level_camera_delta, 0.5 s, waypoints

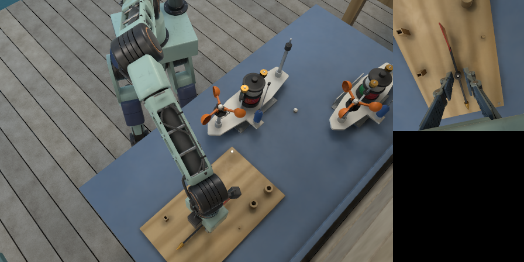R 27 955 208, 0 100 0, 68 0 -74, 28. Base. Camera 1004, 0 88 47, 100 0 0

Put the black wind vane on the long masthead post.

R500500500500500500472 B500500500
